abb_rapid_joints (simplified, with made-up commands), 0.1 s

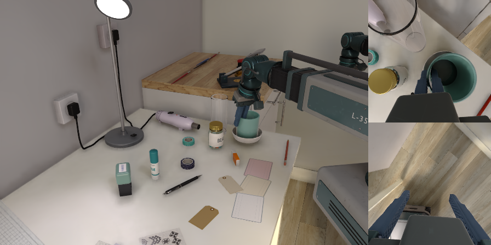R joints 0 178 165 0 -90 0, 793 -169 65, 0 0 -100, 0 -100 0, 80. L joints 18 32 56 1 -70 -5, 594 337 79, 33 8 -94, 22 -98 -1, 7. Torso joints 565. Camera -338 618 556, 89 -8 -44, -11 -99 -3
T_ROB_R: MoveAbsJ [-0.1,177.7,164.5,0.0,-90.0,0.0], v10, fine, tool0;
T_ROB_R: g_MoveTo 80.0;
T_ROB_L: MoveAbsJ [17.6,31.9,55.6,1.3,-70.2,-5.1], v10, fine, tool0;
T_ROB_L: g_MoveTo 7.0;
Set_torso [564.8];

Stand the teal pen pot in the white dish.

T_ROB_L: MoveAbsJ [17.7,31.9,55.6,1.4,-70.3,-5.2], v10, fine, tool0;
T_ROB_L: g_MoveTo 26.0;
